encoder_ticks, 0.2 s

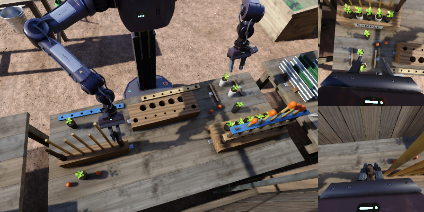R joints 87 60 -109 99 -28 -30 -65, 638 -285 961, 71 0 -70, 0 -100 0, 18. L joints 123 95 -123 120 -73 -11 -67, 429 409 1012, 34 0 -94, 0 -100 0, 52. Torso joints 790. Base. Camera 943 -172 1780, -46 13 -88, 26 97 1
3033,2731,805,3173,1732,1708,1312,18,3452,3131,643,3408,1218,1925,1287,52,790,0,0,2048

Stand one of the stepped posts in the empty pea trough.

3078,2753,844,3210,1641,1714,1346,0,3452,3132,643,3409,1218,1925,1287,52,790,0,0,2048
